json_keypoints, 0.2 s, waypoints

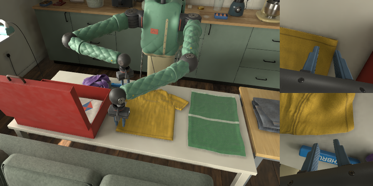R 629 -170 846, -1 0 -100, 62 -79 0, 31. L 989 -104 849, 0 0 -100, 0 -100 0, 32. Base. Camera 1752 170 1739, -76 -16 -64, -21 98 1
{"right": {"points": [629.7, -169.6, 965.6, 613.2, -149.9, 845.7, 644.7, -190.0, 845.6]}, "left": {"points": [989.4, -104.0, 969.0, 989.1, -129.4, 848.9, 989.3, -77.6, 849.1]}, "base": [0.0, 0.0, 0.000]}

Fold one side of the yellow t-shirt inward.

{"right": {"points": [629.6, -169.6, 967.3, 612.9, -149.8, 847.4, 644.5, -190.0, 847.3]}, "left": {"points": [990.3, -105.7, 966.9, 989.9, -131.1, 846.8, 990.0, -79.4, 847.0]}}
